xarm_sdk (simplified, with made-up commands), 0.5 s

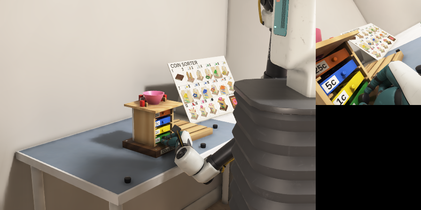R 296 -509 45, 65 -73 -22, -68 -69 26, 7, tips 15 30 124, 15 62 126, 6 44 66, -10 42 59, -22 41 54. Base. Camera 349 850 516, -1 -97 -24, -100 2 -1
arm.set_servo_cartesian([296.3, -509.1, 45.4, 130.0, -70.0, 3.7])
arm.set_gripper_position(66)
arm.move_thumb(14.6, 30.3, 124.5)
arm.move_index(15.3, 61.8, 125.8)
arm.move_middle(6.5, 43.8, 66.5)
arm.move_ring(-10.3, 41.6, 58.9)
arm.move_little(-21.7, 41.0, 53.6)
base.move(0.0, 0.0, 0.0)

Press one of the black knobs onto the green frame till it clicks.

arm.set_servo_cartesian([301.9, -513.9, 45.9, 130.1, -70.0, 3.6])
arm.set_gripper_position(0)
arm.move_thumb(17.7, 55.5, 115.5)
arm.move_index(19.3, 37.6, 115.8)
arm.move_middle(6.5, 44.8, 64.5)
arm.move_ring(-10.3, 42.6, 56.9)
arm.move_little(-21.7, 41.0, 51.6)
base.move(-0.1, 0.1, 0.0)
